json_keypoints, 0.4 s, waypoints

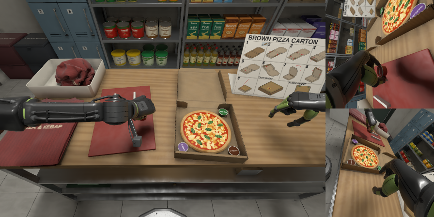R 420 -422 152, 8 15 -98, 50 85 17, 32, tips 15 14 124, 15 79 126, 7 43 74, -10 40 66, -21 39 59. L 492 82 87, 42 26 -87, -53 85 -1, 20, tips 15 -22 124, 15 -69 125, 6 -45 63, -10 -42 56, -22 -42 51. Base. Head 0 49. Camera 101 -2 577, 66 0 -75, 0 -100 0
{"right": {"points": [410.4, -440.7, 270.0, 407.4, -444.4, 147.3, 433.2, -400.4, 156.3], "thumb": [14.8, 14.4, 124.2], "index": [14.6, 79.0, 125.6], "middle": [6.5, 43.4, 74.1], "ring": [-9.9, 40.0, 65.7], "little": [-21.5, 39.3, 59.4]}, "left": {"points": [441.4, 50.7, 191.2, 481.3, 98.8, 86.9, 502.7, 65.0, 87.1], "thumb": [15.2, -21.7, 124.2], "index": [14.7, -68.6, 125.3], "middle": [6.4, -44.8, 63.2], "ring": [-10.0, -42.2, 56.1], "little": [-21.8, -41.6, 51.1]}, "base": [0.0, 0.0, 0.000], "head": [-0.002, 0.850]}

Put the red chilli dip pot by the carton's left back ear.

{"right": {"points": [410.3, -440.8, 269.9, 407.4, -444.2, 147.3, 433.1, -400.5, 156.2], "thumb": [14.7, 14.7, 124.2], "index": [14.7, 78.9, 125.6], "middle": [6.5, 43.5, 74.2], "ring": [-9.9, 40.1, 65.3], "little": [-21.3, 39.3, 59.4]}, "left": {"points": [504.7, -88.1, 191.5, 544.3, -42.4, 87.2, 559.3, -61.7, 87.3], "thumb": [16.1, -32.7, 122.4], "index": [16.2, -57.6, 123.0], "ring": [-10.3, -42.0, 56.4], "little": [-21.4, -41.6, 50.9]}, "base": [0.0, -0.2, 0.000], "head": [0.001, 0.848]}
